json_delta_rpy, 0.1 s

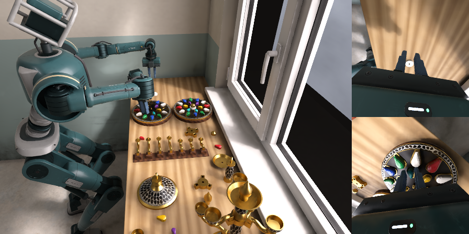R 415 45 735, 12 -19 -97, -50 84 -23, 21. L 554 364 783, 1 -1 -100, 94 -35 1, 21. Base. Camera 158 -1090 1505, 30 76 -57, 93 -36 0

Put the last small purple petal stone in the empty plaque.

{"right": {"position": {"x": 0.2, "y": 0.3, "z": 4.4}, "grip": 0.27}}
